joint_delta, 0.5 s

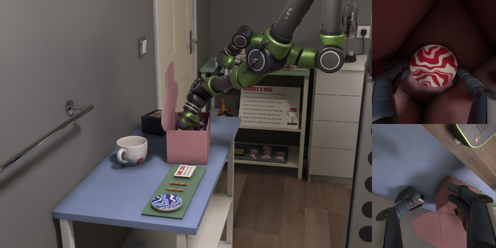R joints 0 -9 117 -18 -68 -128, 495 -225 205, 22 22 -95, -71 71 0, 54, tips 0 -36 146, 12 35 146, -12 35 146. L joints -31 26 42 -43 -69 -80, 553 14 20, 0 0 -100, 61 79 0, 95, tips 0 56 146, 12 -56 147, -12 -56 147. Torso joints 784. Base. Camera 29 1607 702, 30 -90 -33, -95 -31 -2

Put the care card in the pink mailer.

R500500500500500500501t500500499i500500500m500500500 L500500500499500500527t500514500i500487500m500487500 B500500500
